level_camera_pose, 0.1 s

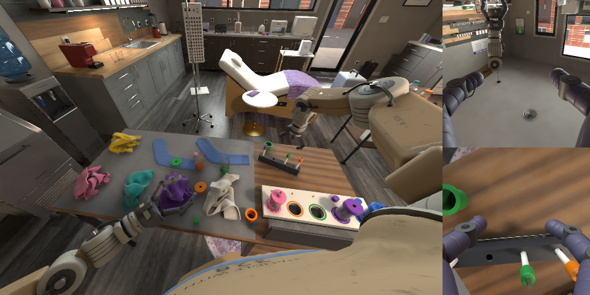R 375 541 561, 19 95 24, 80 -1 -60, 60, tips 0 -39 146, 0 38 146. L -113 433 244, 73 0 68, -68 0 73, 69, tips 0 43 146, 0 -42 147. Base. Head -22 46. Camera 1513, 1 71 70, 100 -1 0
R594635390519595524580499440060t500500500i500500500 L472608311573500568432500573069t500500500i500500500 B500500500 E500500

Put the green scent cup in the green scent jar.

Li500499500 B507509500
